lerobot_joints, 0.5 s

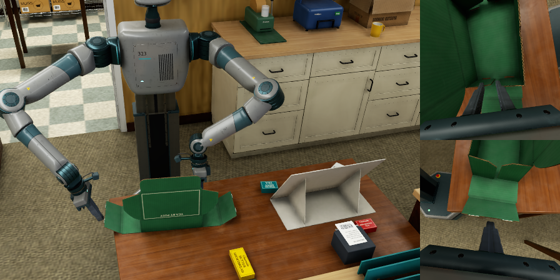R joints 77 55 -119 99 93 -37 -49, 526 -297 28, 2 35 -94, 100 -5 0, 0. L joints 86 27 -123 111 55 -60 6, 556 119 80, 25 -1 -97, -97 6 -25, 34. Torso joints 826. Base. Camera 1879 -125 1339, -80 17 -58, 19 98 2
{"right_j1.pos": 77.0, "right_j2.pos": 54.5, "right_j3.pos": -119.5, "right_j4.pos": 98.5, "right_j5.pos": 93.1, "right_j6.pos": -36.5, "right_j7.pos": -49.4, "right_grip.pos": 0, "left_j1.pos": 85.7, "left_j2.pos": 26.5, "left_j3.pos": -123.4, "left_j4.pos": 111.2, "left_j5.pos": 54.8, "left_j6.pos": -59.8, "left_j7.pos": 6.0, "left_grip.pos": 26, "t1.pos": 826.3, "forward.pos": 0.0, "left.pos": 0.0, "turn_left.pos": 0.0}

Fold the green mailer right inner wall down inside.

{"right_j1.pos": 79.6, "right_j2.pos": 44.2, "right_j3.pos": -123.2, "right_j4.pos": 101.2, "right_j5.pos": 80.1, "right_j6.pos": -38.2, "right_j7.pos": -27.5, "right_grip.pos": 0, "left_j1.pos": 85.2, "left_j2.pos": 26.4, "left_j3.pos": -123.7, "left_j4.pos": 110.2, "left_j5.pos": 55.6, "left_j6.pos": -59.0, "left_j7.pos": 5.2, "left_grip.pos": 28, "t1.pos": 824.7, "forward.pos": 0.2, "left.pos": 0.0, "turn_left.pos": 0.0}
